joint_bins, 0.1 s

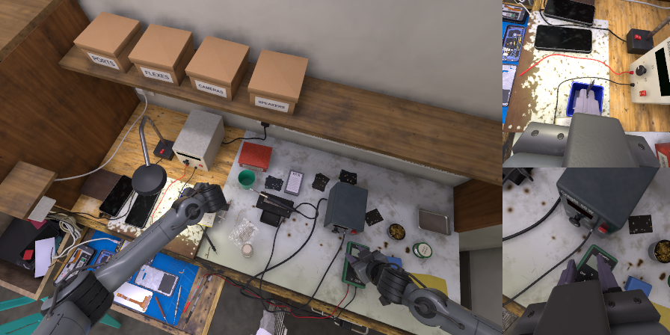R joints -33 62 -31 111 3 -34 43, 248 -366 878, 43 1 -90, 34 -93 15, 39. L joints 27 21 -62 78 -13 -90 126, 493 195 914, 30 53 -80, 87 -50 0, 2. Torso joints 639. Base. Head -6 66. Camera 219 -6 1749, 41 -4 -91, -10 -99 0

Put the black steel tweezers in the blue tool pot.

134 135 127 130 107 128 122 125 128 128 128 128 128 128 128 0 128 128 128 128 128 128
